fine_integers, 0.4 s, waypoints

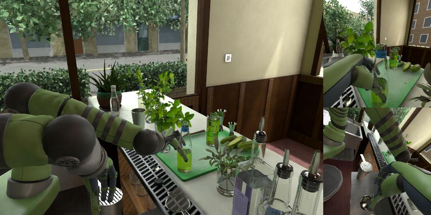R 600 -81 164, 0 -1 -100, -17 98 -1, 53, tips 14 7 146, 23 75 144, 6 75 144. L 701 328 101, 44 47 -76, 38 -87 -31, 57, tips 15 -8 147, 23 -82 145, 6 -79 145. Camera 870 -441 548, -30 90 -32, 95 31 -1
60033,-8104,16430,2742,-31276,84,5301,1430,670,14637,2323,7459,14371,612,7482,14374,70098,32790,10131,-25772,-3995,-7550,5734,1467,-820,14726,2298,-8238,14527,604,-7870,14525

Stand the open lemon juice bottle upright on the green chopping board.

59997,-8146,16434,2931,-31321,43,5348,1440,630,14599,2332,7487,14370,614,7539,14383,70068,32805,10221,-25761,-3998,-7555,5974,1458,-641,14701,2316,-8395,14542,595,-8014,14543
